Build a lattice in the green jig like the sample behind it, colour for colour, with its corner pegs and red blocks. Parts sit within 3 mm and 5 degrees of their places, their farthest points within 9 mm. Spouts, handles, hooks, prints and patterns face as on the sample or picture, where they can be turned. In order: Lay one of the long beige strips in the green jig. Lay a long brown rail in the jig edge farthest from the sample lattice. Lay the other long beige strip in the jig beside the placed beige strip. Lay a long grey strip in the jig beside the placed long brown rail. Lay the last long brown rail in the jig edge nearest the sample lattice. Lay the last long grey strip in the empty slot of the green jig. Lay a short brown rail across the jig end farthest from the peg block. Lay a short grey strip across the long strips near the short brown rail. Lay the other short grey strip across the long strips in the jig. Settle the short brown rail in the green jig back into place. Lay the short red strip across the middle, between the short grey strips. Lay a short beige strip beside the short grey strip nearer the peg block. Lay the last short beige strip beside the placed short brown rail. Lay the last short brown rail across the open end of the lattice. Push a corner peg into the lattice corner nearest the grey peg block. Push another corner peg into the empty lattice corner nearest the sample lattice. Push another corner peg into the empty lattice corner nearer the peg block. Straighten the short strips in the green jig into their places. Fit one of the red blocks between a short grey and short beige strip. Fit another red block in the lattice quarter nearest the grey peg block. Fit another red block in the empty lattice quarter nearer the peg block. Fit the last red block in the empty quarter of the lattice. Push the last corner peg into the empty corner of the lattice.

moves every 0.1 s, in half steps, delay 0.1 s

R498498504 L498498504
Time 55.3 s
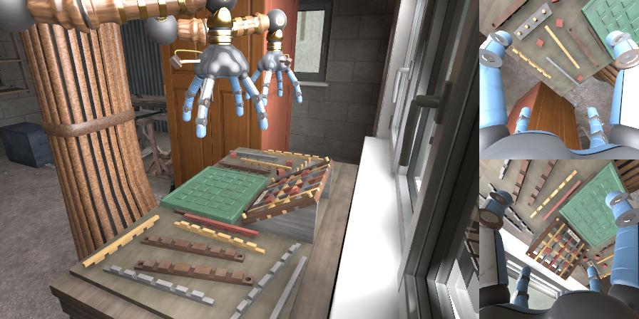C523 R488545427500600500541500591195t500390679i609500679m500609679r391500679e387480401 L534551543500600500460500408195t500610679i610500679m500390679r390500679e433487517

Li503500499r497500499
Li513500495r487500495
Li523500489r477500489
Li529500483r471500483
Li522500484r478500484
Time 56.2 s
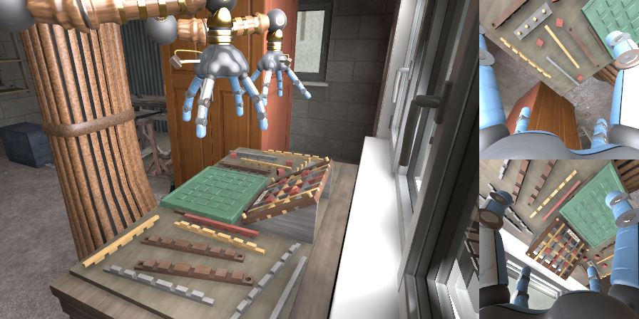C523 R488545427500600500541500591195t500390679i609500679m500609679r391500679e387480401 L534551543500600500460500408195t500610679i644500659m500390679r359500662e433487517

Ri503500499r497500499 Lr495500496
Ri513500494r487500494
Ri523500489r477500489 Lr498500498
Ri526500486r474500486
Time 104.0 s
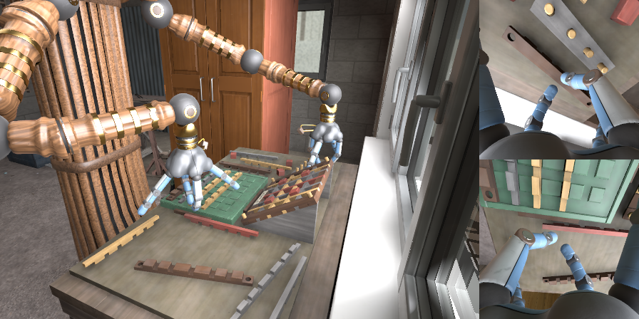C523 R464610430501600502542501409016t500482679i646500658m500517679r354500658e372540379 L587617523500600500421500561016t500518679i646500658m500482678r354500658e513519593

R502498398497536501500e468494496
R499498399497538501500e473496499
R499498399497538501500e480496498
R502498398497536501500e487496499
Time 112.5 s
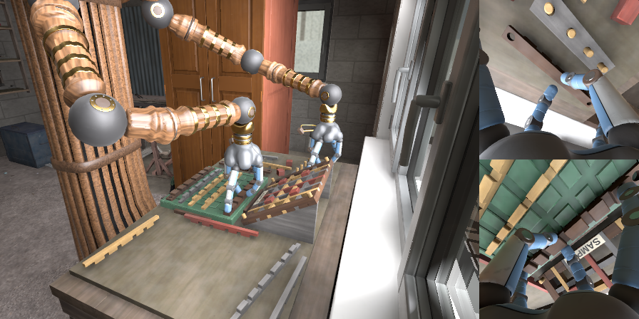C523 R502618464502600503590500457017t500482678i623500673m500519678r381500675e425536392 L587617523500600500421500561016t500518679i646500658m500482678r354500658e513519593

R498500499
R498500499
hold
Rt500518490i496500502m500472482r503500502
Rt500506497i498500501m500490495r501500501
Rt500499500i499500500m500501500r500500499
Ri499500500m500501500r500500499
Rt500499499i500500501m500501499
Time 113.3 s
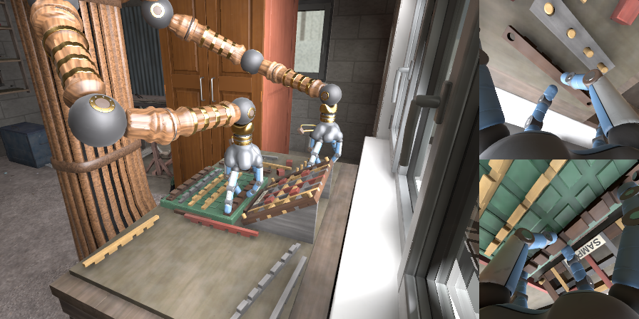C523 R502618464502600503590500457019t500481679i624500672m500520679r381500675e425536392 L587617523500600500421500561016t500518679i646500658m500482678r354500658e513519593

Rt500498499i500500501m500502499
Rr500500501
Ri499500500
R497498501
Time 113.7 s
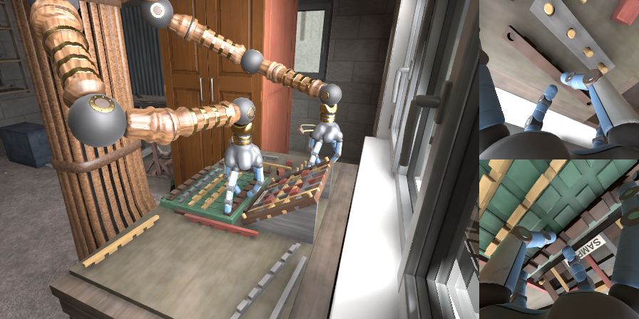C523 R502618464502600504590500457024t500478678i625500673m500522678r381500674e424536392 L587617523500600500421500561016t500518679i646500658m500482678r354500658e513519593

R498486499i499500500
R496470498
R493458487500502500500i507500496r491500495e502482485
R489456474t500499501i515500491m500501501r484500490e493478476
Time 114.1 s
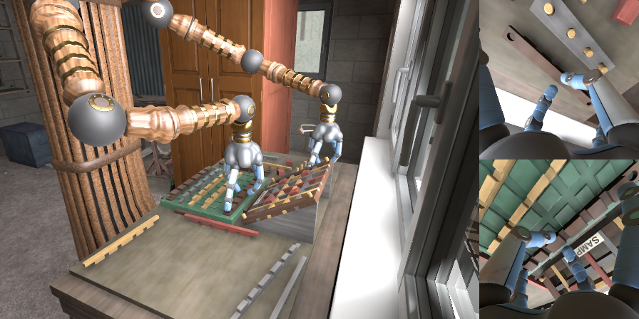C523 R502614464502600503590500457025t500478678i624500673m500523678r380500675e424534390 L587617523500600500421500561016t500518679i646500658m500482678r354500658e513519593

R482466446500504500500t500498501i516500489r481500488e473480467
R473478421i513500491r484500489e452482460
R468488405499504502500i508500494r489500492e440482455
R465496403499506502500i505500496r494500495e438482459
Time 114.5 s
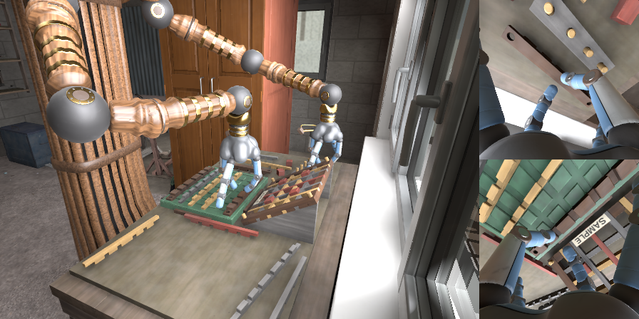C523 R498608450502600503589499455027t500476679i642500661m500524679r359500662e414530381 L587617523500600500421500561016t500518679i646500658m500482678r354500658e513519593

R465498403499506502500r497500497e437482461
R466498401499506502500i502500498r498500498e439482466
R466500401497506501500e440482469
R467498402497506501500e442480473
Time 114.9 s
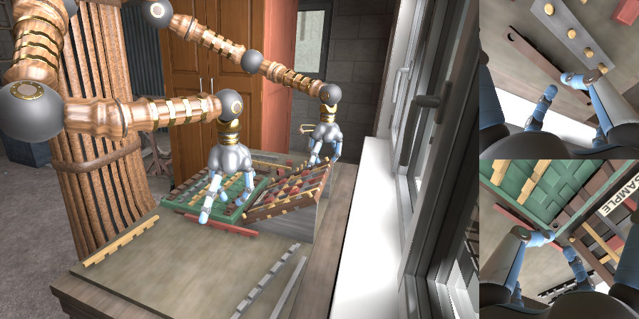C523 R492607431502600503587500451028t500476679i645500658m500524679r355500658e402527374 L587617523500600500421500561016t500518679i646500658m500482678r354500658e513519593

R467498402499506502500e445478476
R467498402499506502500e450478479
R473498400e458480481
R482498405499504502500e469482485
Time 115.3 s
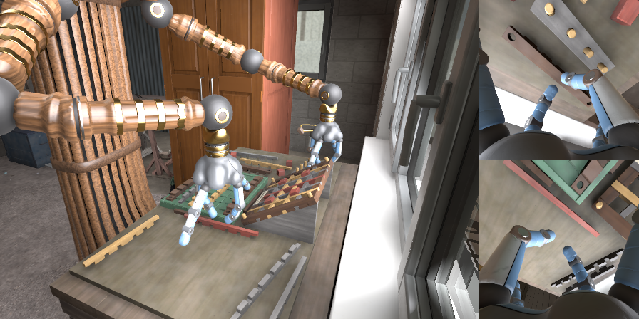C523 R484607406501600502585500447028t500476679i646500657m500524679r355500658e385521367 L587617523500600500421500561016t500518679i646500658m500482678r354500658e513519593

R505498412497506501500e496482491
R529498418497506501500e523484495
R554498432497506501500e552488501
R573498442497506501500e574488507
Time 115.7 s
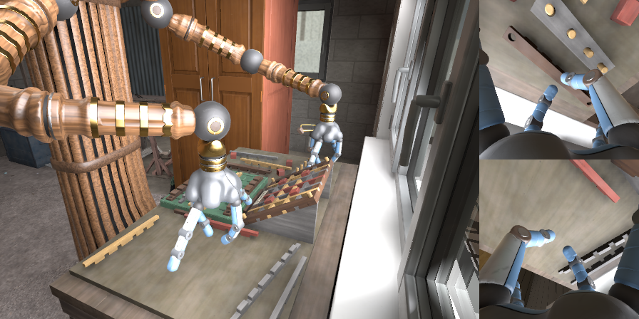C523 R486608389501600502583500444028t500476679i646500657m500524679r355500658e385518366 L587616523500600500421500561016t500518679i646500658m500482678r354500658e513519593

R586500452497506501500e591490514
R589506458498506499500e595492518
R581518465496504498500
R563526473496504498500
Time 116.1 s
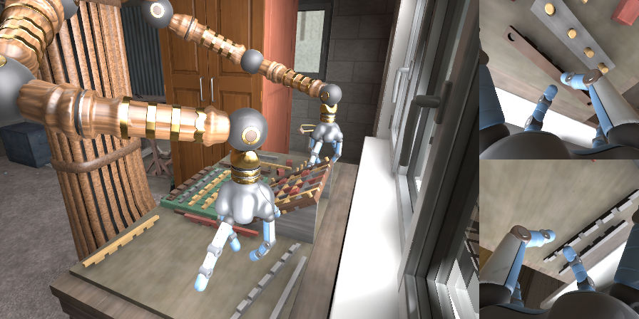C523 R504609377499600501580501441028t500476679i646500657m500524679r354500658e402516368 L587617523500600500421500561016t500518679i646500658m500482678r354500658e513519593

R536532485
R515530494
R504518502
hold
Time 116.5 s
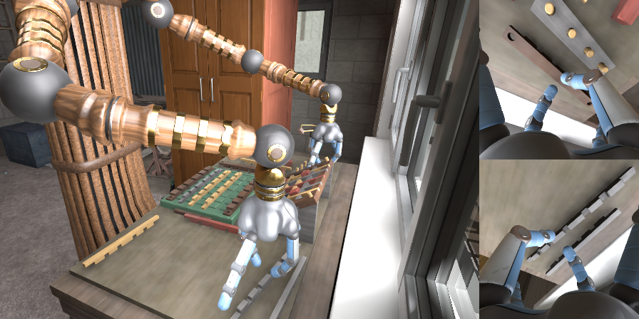C523 R513616372499600501579501439028t500476679i646500657m500524679r354500658e412518373 L587617523500600500421500561016t500518679i646500658m500482678r354500658e513519593

hold
hold
hold
hold
Rt500505500m500495500
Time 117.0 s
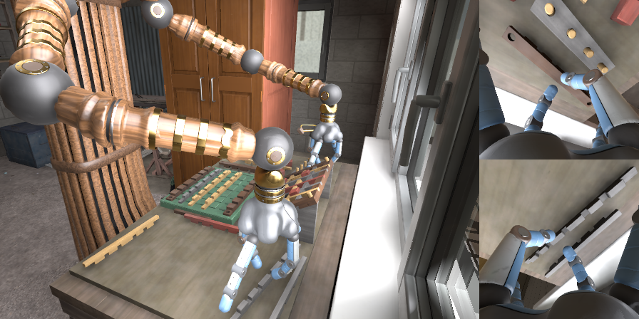C523 R513616372500600500579500439028t500476679i646500657m500524679r354500658e412519373 L587617523500600500421500561016t500518679i646500658m500482678r354500658e513519593

hold
Rt500505500m500495500
Rt500505498i498500502m500491496r501500501
R499502502500502500500t500501500i501500500m500499500r499500500
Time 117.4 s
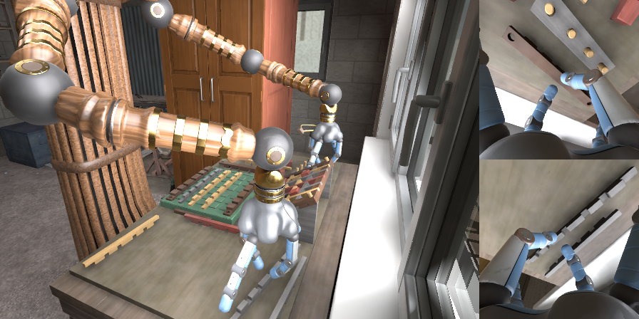C523 R513616372500600500579500439017t500482679i646500657m500519679r354500658e412519373 L587617523500600500421500561016t500518679i646500658m500482678r354500658e513519593

R499510502
R501516503
R501520503
R499520502e518504510
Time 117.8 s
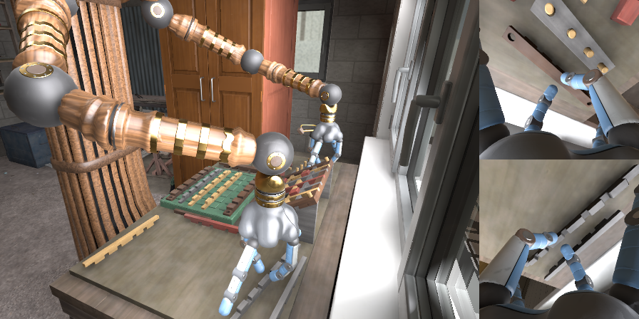C523 R514619373500600500579500438016t500482679i645500659m500518679r354500657e412520374 L587617523500600500421500561016t500518679i646500658m500482678r354500658e513519593

R499520502
R499512502
hold
hold
